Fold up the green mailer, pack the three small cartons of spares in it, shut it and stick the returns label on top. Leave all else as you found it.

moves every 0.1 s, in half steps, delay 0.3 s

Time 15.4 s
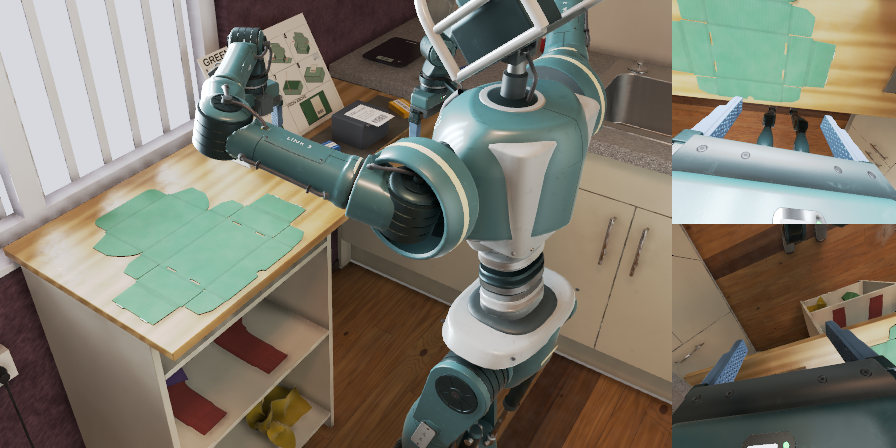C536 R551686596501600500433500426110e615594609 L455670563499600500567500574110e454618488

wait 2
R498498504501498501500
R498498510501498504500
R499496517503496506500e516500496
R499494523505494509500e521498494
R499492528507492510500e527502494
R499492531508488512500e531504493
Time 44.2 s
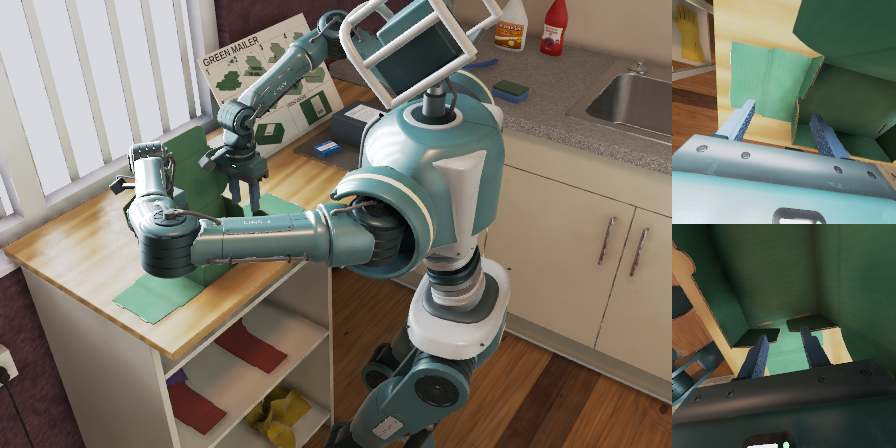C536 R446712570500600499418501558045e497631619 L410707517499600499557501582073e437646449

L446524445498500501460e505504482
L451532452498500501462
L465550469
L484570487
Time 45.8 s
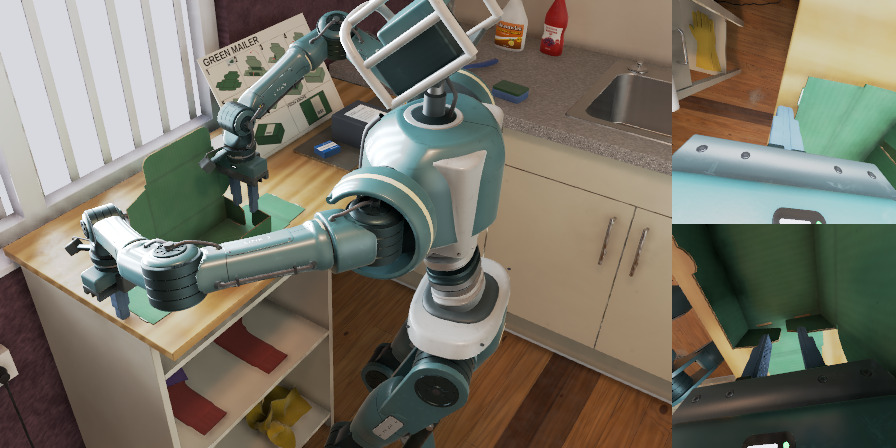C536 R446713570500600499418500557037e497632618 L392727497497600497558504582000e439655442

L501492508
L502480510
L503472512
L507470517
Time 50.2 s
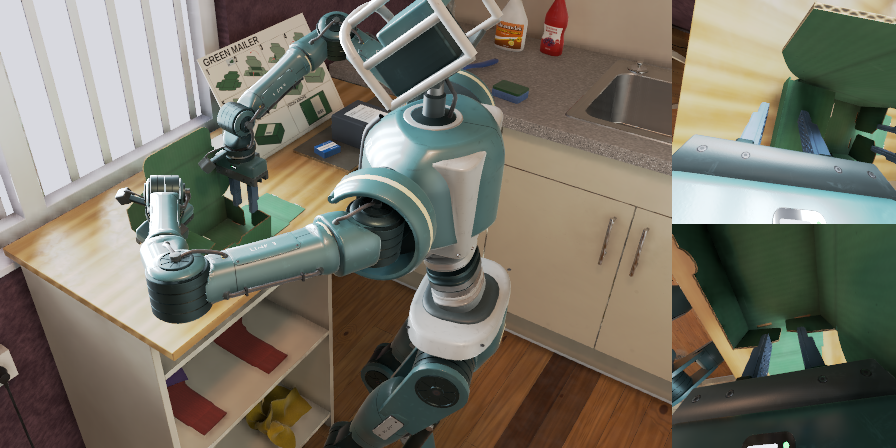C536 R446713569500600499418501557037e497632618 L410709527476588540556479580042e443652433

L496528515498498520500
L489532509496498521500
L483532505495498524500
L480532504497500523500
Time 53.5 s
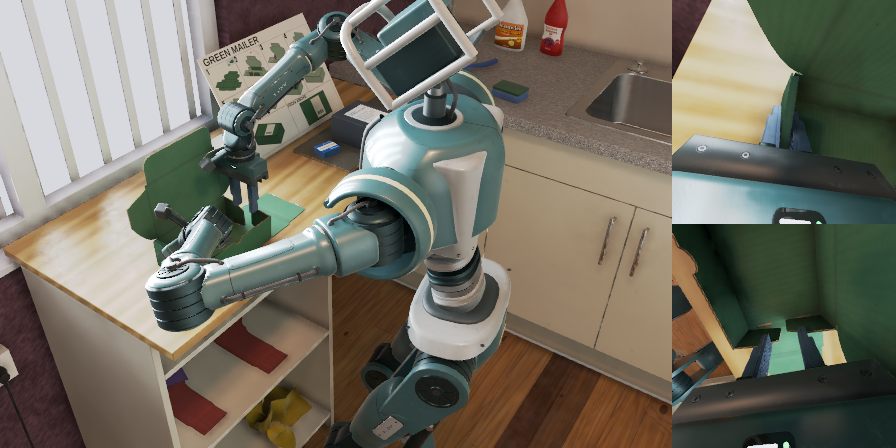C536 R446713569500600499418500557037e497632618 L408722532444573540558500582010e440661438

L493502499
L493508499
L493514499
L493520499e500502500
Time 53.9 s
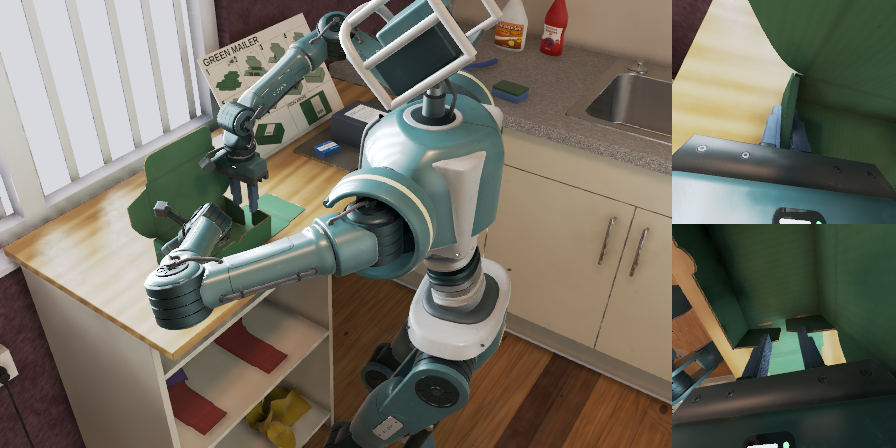C536 R446713570500600499418501557037e497632619 L408721532444574539557500582010e440661438

L493532499
L493542499
L493542499
hold
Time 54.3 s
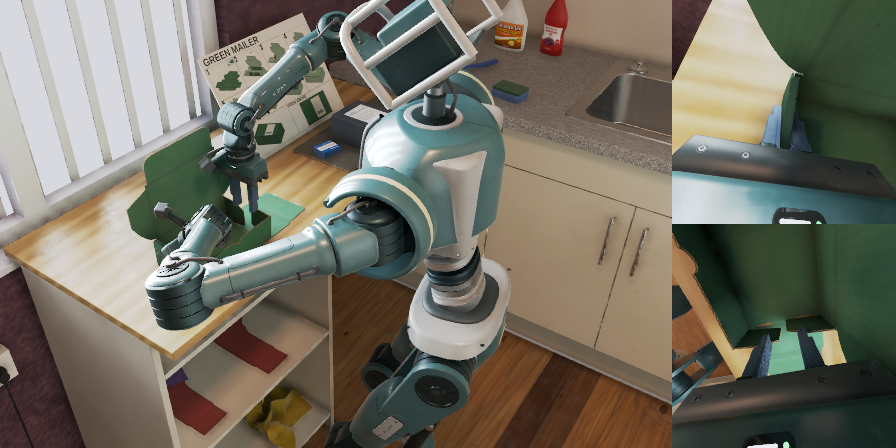C536 R446713569500600499418500557037e497632618 L408722532444573539558500582010e440660439

hold
L493540499
hold
L493540499
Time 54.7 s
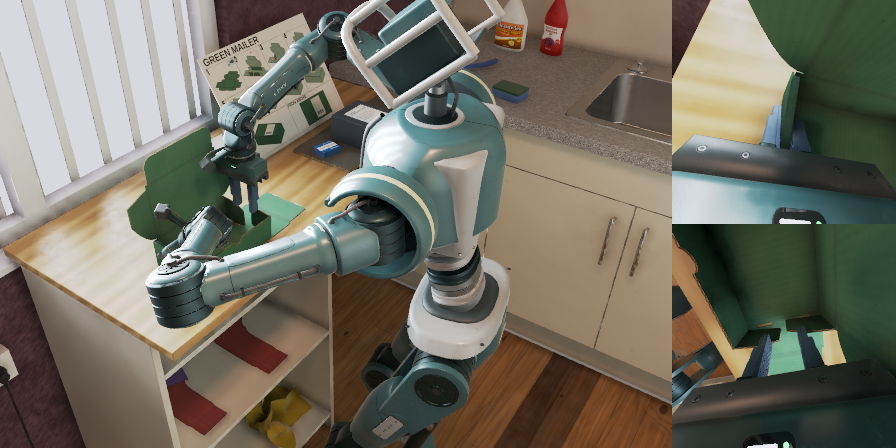C536 R446713569500600499418500557036e497632618 L408722532444573539558500582010e440660439

R501530506
R501514506 L494532501
R503496507500500496464 L496526500
R521480513499496498500 L496524502
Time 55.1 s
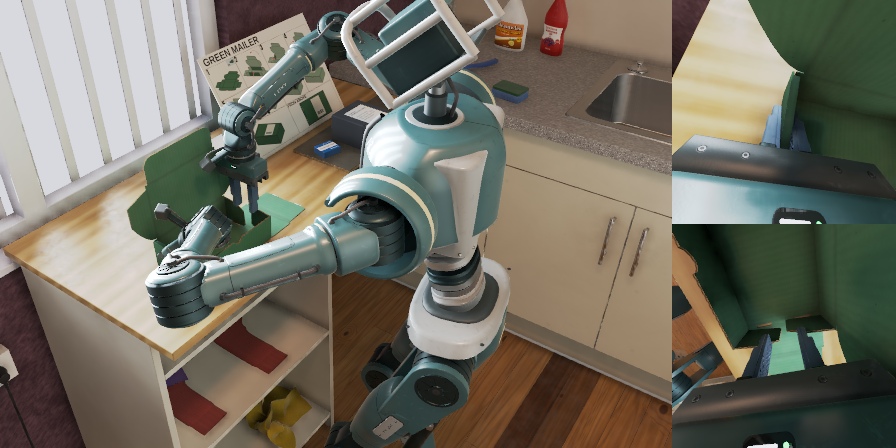C536 R446713569500600499418500557036e497632618 L408723532444574539558500582010e440660439

R539466520501486502500
R541472530501464502500
R535486539500444500500e540490537
R531496546500434500500
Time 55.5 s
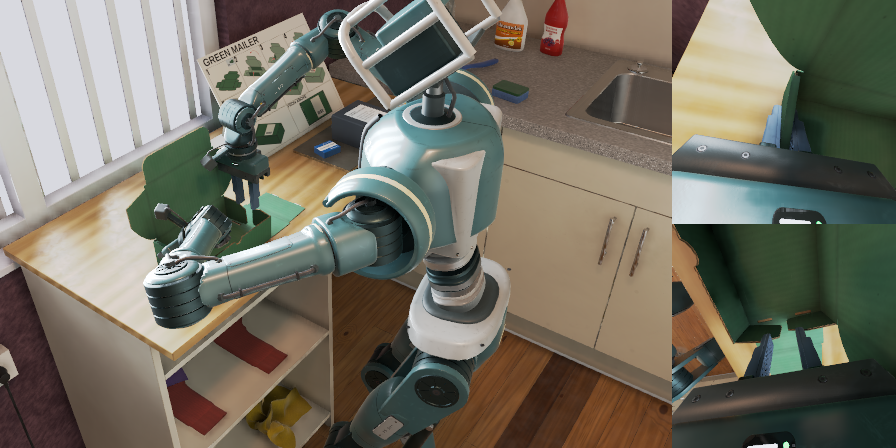C536 R449710571501600499417501556028e499630620 L408723532445574538558500582010e440660439

R528500549502432499500
R526506550501430497500
R526508550499430498500
R525512552501428497500
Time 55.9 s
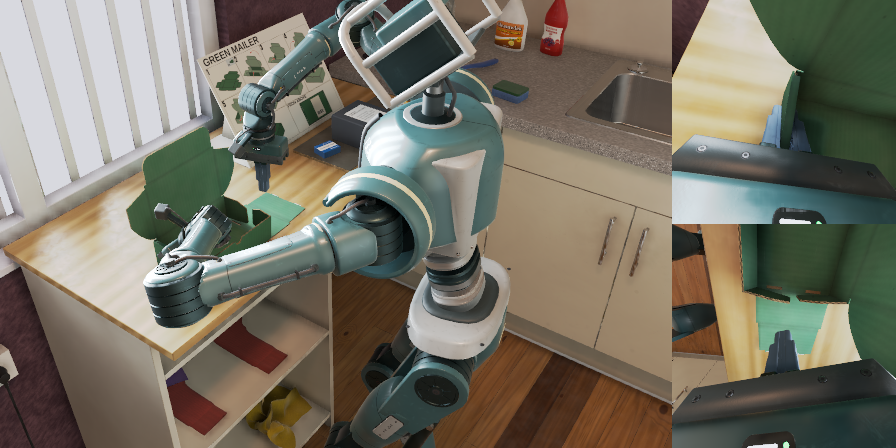C536 R456706578499600500404500527000e509628629 L408723532445574538558501582010e440660439

R520516552503428497500e535512524
R517520549502428495500e531512521
R514524546502430495500e526516519
R510540539503442497500
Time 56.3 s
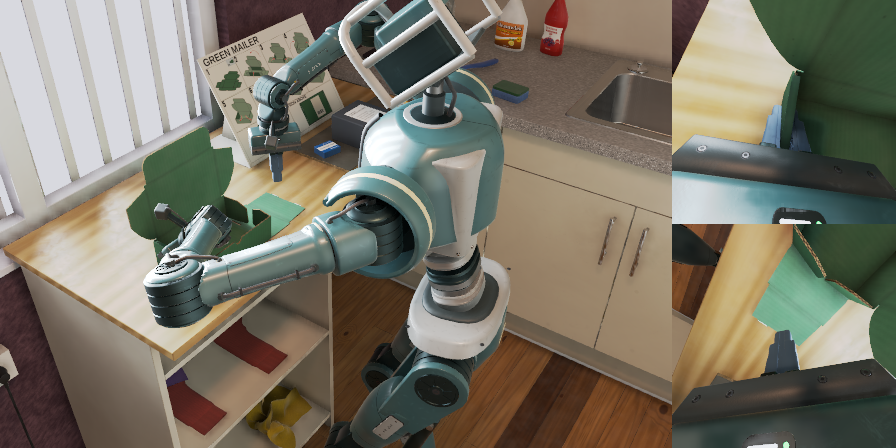C536 R464707590500600500405500468000e518632638 L408723532445574538557501582010e440660439

R507556532501454497500
R504566518499474498500
R498566505
R496554500
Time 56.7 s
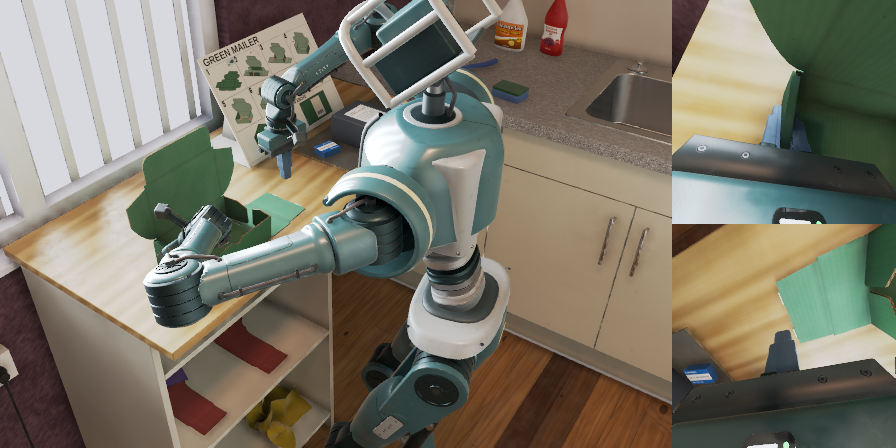C536 R467712600502600502433503426000e523636642 L408723532445574538557501582010e440660439

R496540500502500499500
R497522499
hold
hold
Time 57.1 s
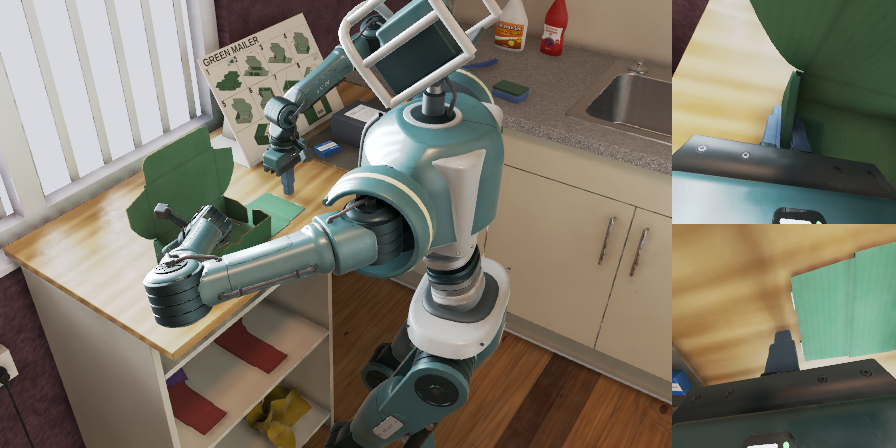C536 R468726602502600502442503418000e522642643 L408723532445574538557501582010e440660439

R488508492
R478504485
R478502484
R487500490
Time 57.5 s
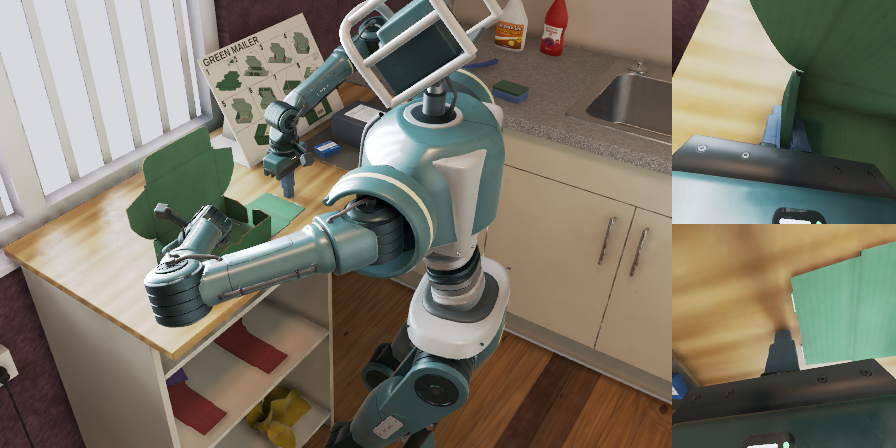C536 R468727602502600503442504418000e521643642 L408723532445574538557501582010e440660439

R494496496
R495490498
R494478496e504480498
R492470492
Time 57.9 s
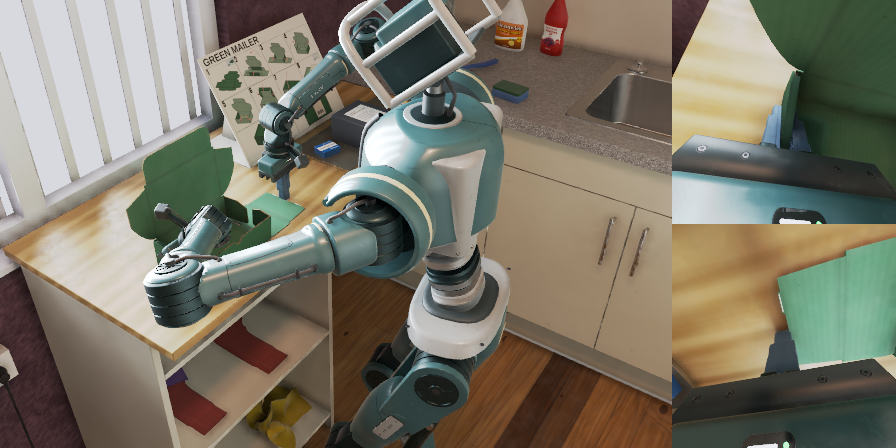C536 R465727600503600503443504418000e518643641 L408723532445574538557501582010e440660439

R489468490
R487468486
R483470481
R486478482
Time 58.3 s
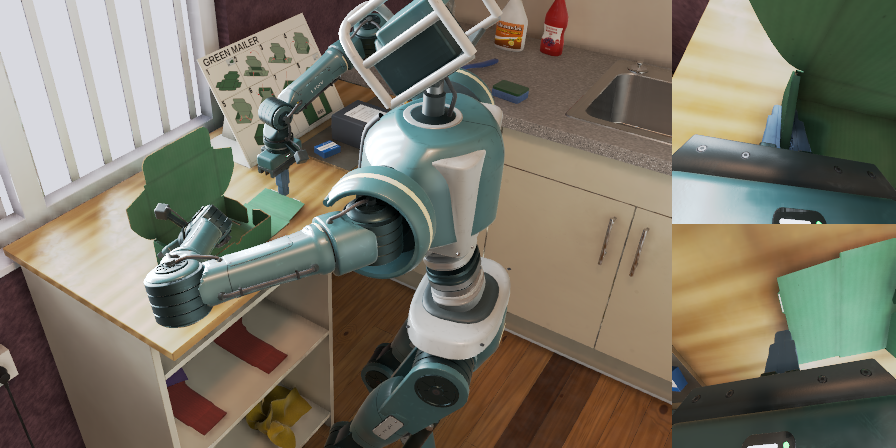C536 R465723600503600504442504418000e518640640 L408723532445574538557501582010e440660439

R499502503
R515528524
R516548526
R509554516498500501500
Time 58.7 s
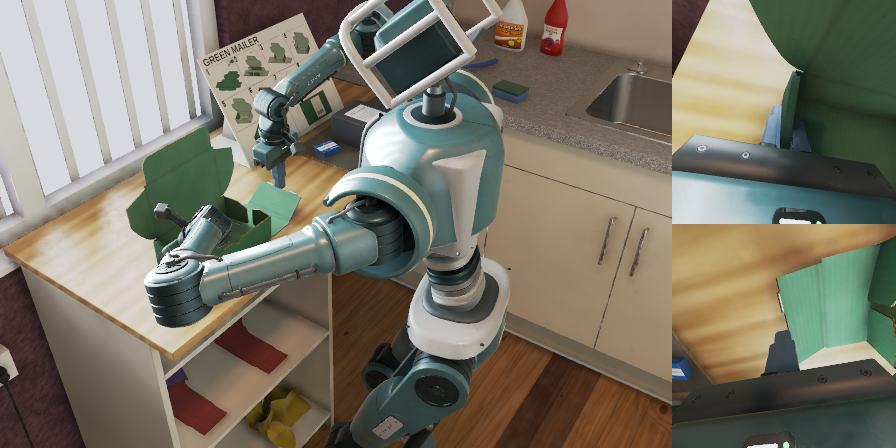C536 R463717597503600504442505418000e517637639 L408723532445574538557501582010e440660439

R496536502496500502500
R489514490493500505500
R488492488493500505500
R492478492494500502500
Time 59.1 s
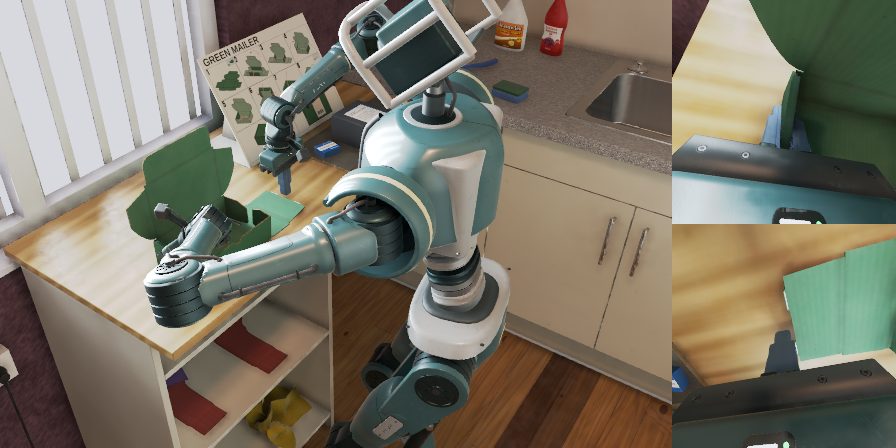C536 R466725601502600503442503418000e520642642 L408723532445574538557501582010e440660439

R492468491494498502500
R487464486493500505500
R483466481492500506500e504484498
R481472476492500506500
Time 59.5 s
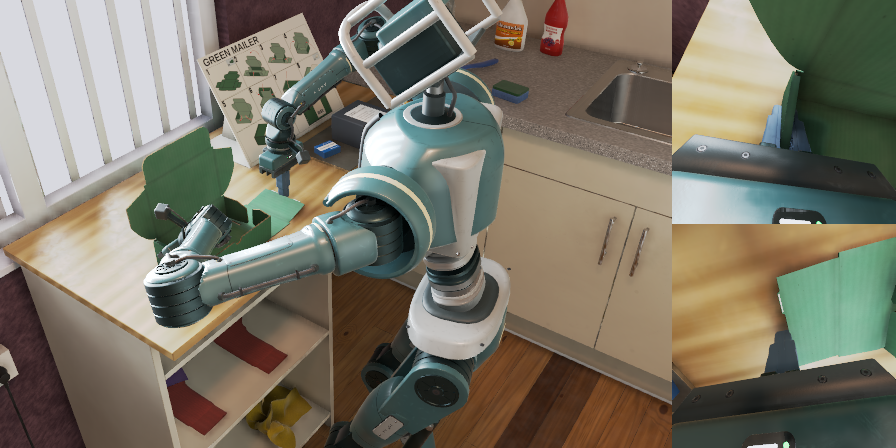C536 R465725600499600499442499418000e521642642 L408723532445574538557501582010e440660439

R479480472492500506500
R476486471492500506540
R482498478490498507540
R486508482488498507540
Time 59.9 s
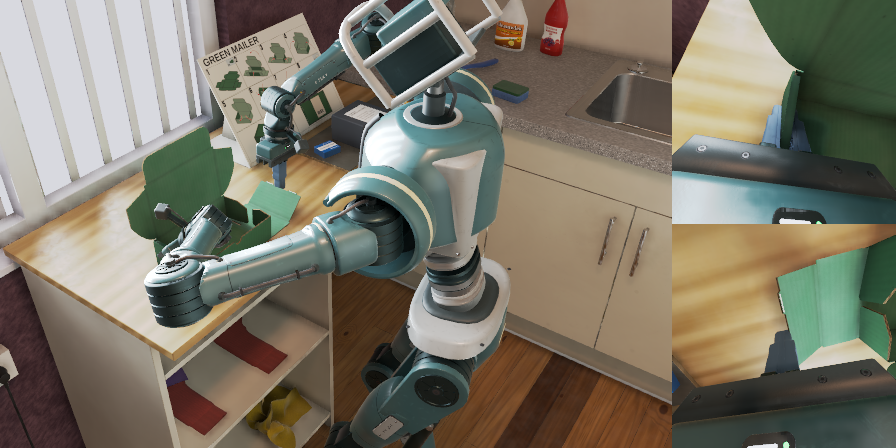C536 R463717597495600494442492419000e522640642 L408723532445574538557501582010e440660439

R487514486488500507540
R489518490490500507540
R497532499493500503539
R504540509
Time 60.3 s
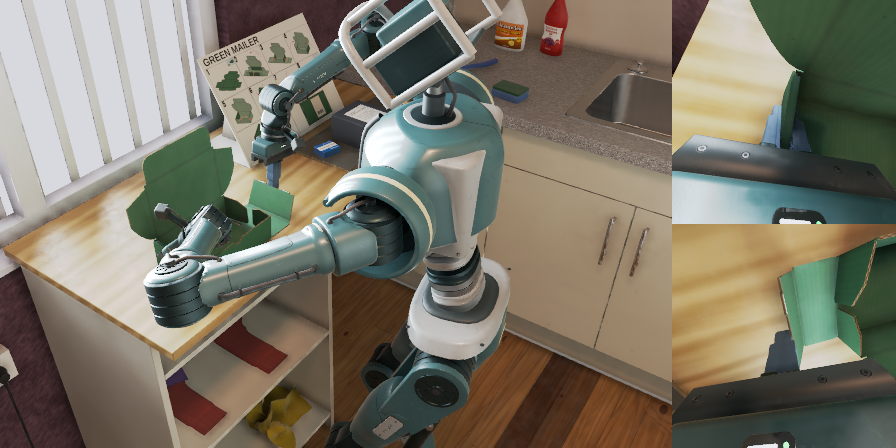C536 R459715592490599487444484419000e522641642 L408723532445574538557501582010e440660439

R504522509
R499508503
R492490491502500499500
R483474481503500503500
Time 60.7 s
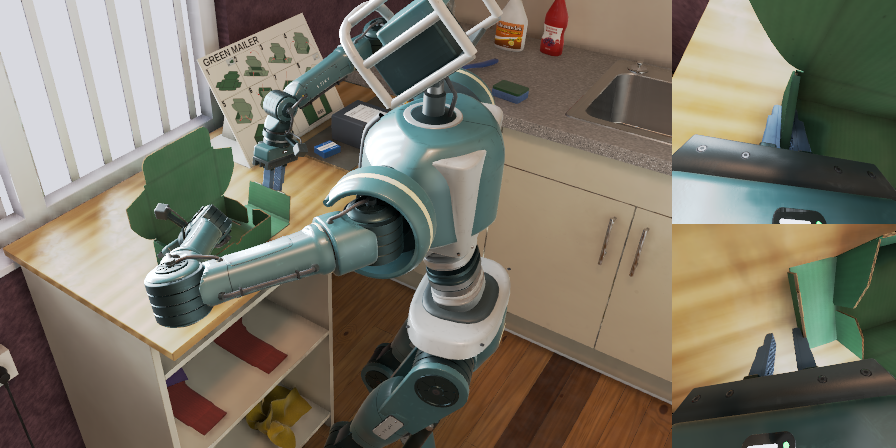C536 R459719592486597481444477420029e524644644 L408723532445574538557501582010e440660439

R477464473506502508500e481472486
R472464466508504514500
R472470466511504515500
R470476465512504517500
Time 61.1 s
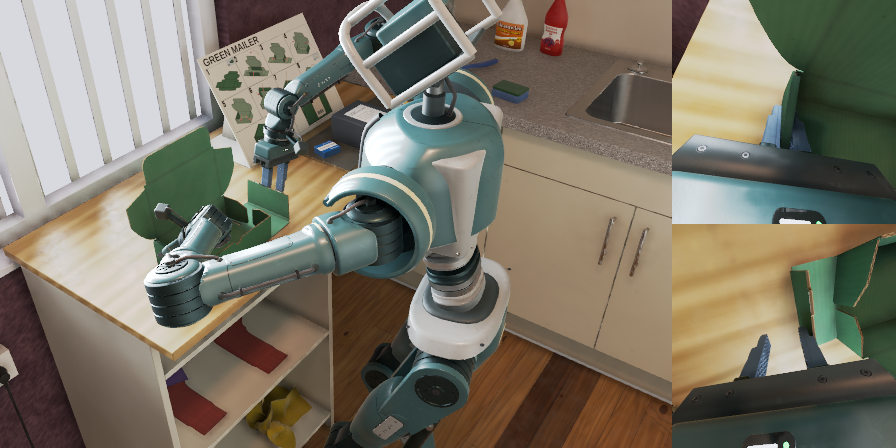C536 R459718592486597482444478420040e524643644 L408723532445574538557501582010e440660439

R466484462514506518500
R464492463515506520500
R467500469516506521500
R469504474516506521500
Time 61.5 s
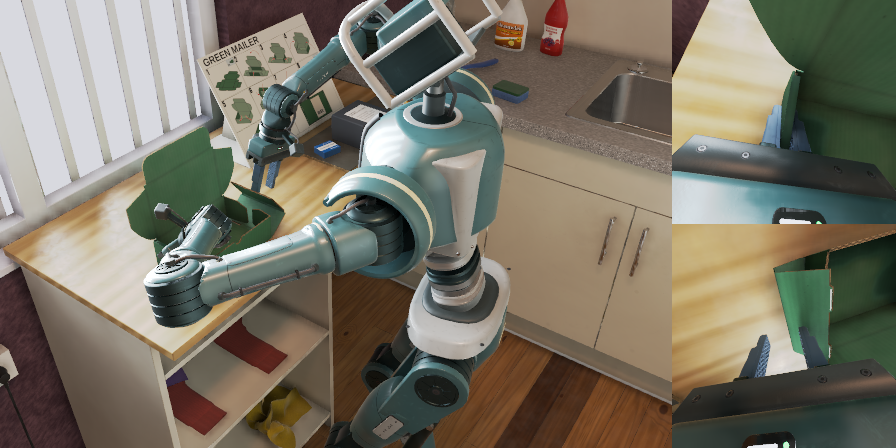C536 R454710584474596491444477420041e519637640 L408723532445574538557501582010e440660439

R470506476515506520500
R471506478515504515500
R473506479517504510500e457490456
R475510483520504506500
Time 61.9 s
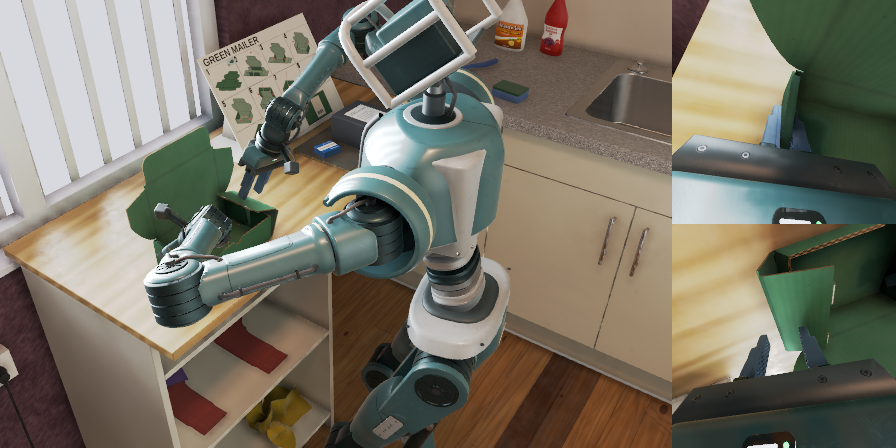C536 R447708576458591504444478420042e510634632 L408723532445574538557501582010e440660439

R479518492522504506500
R485526500522502506500
R487530506522502506500
R488532512524502505500
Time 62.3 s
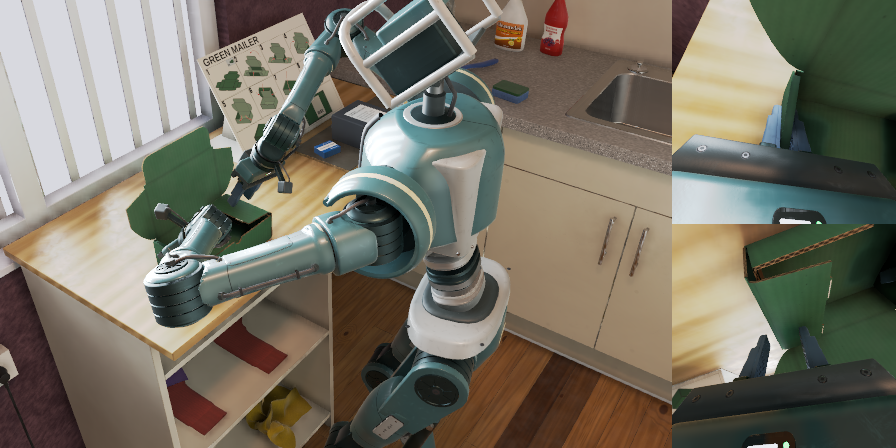C536 R442709571450585517444483419042e500632623 L408723532445574538557501582010e440660439

R491532515524502505500
R495532513519500505500
R496522511511500504500
hold
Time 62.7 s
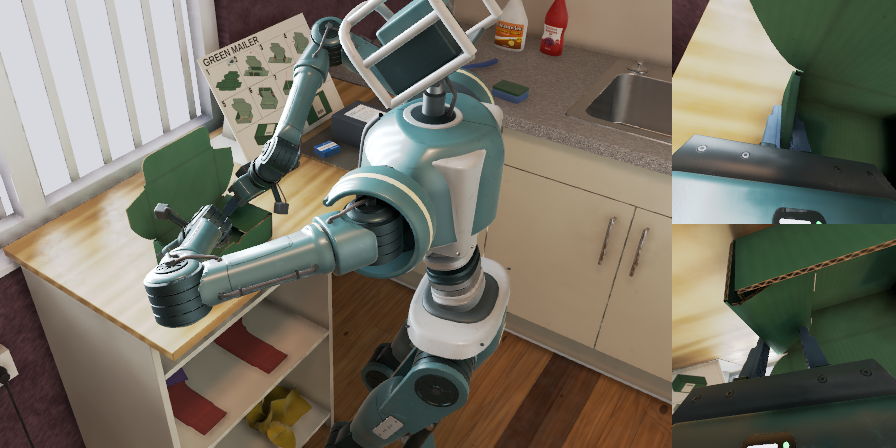C536 R439714571446578532443494418042e493634614 L408723532445574538557501582010e440660439

hold
hold
R501508506501502497467
R501512508
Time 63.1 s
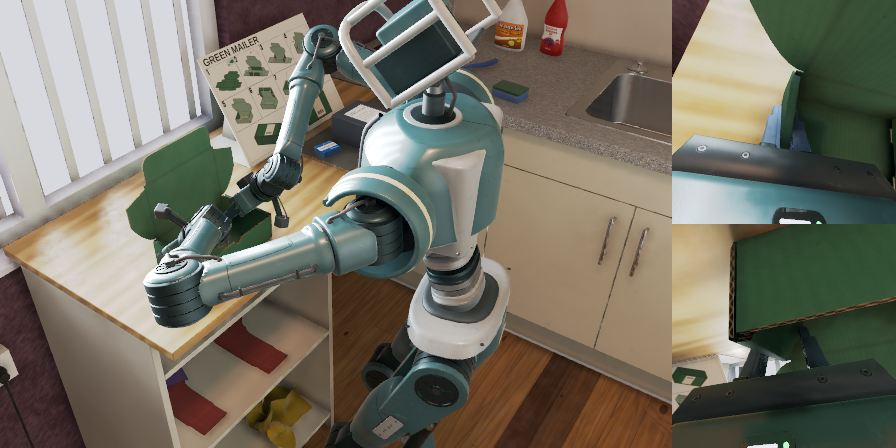C536 R439718573443573539443499418042e490636611 L408723532445574538557501582010e440660439

R502514510
R502512510
R502510510
R502510510501500497500
